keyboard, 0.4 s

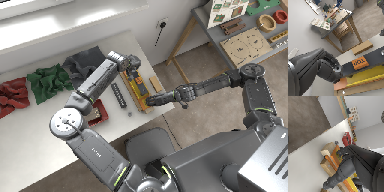R 190 813 211, -21 92 33, -88 -3 -48, 81, tips 12 -10 103, 18 91 103, 4 90 105, -11 90 102, -24 88 86. L 55 729 354, 0 100 0, -73 0 -69, 18, tips 13 -23 104, 18 -55 106, 3 -53 105, -10 -48 102, -23 -49 92. Base. Camera 866, 14 95 27, 99 -15 0

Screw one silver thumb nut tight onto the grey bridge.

L> a1 f1 s1 x15 thumb -1 0 0
